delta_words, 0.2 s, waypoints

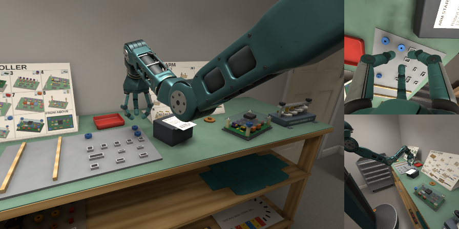R -126 266 676, 0 100 0, 27 0 -96, 33, tips 0 -25 152, 22 13 152, -22 12 152. Base. Camera 365, 1 36 93, 100 -3 0

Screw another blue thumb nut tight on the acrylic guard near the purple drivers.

R down 40 cw 1 close 1t500500500i500500500m500500500 B500500500
